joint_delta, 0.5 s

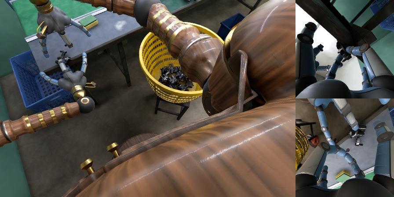R joints 16 75 -71 77 71 -103 51, 771 -1 834, 0 2 -100, 100 10 0, 0, tips 0 -9 163, 115 0 177, 0 10 163, -116 0 177. L joints 37 66 -126 113 -38 -91 110, 732 73 764, 100 0 0, 0 0 -100, 18, tips 0 19 177, 116 0 177, 0 -18 178, -116 0 177. Torso joints 159. Camera 87 -33 1380, 34 -23 -91, -56 -83 0

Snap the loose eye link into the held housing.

R485464482492471539639501t500504497i500500500m500493495r499500500 L501501501501501501500485t500479487i500500500m500535476r500500500 T499
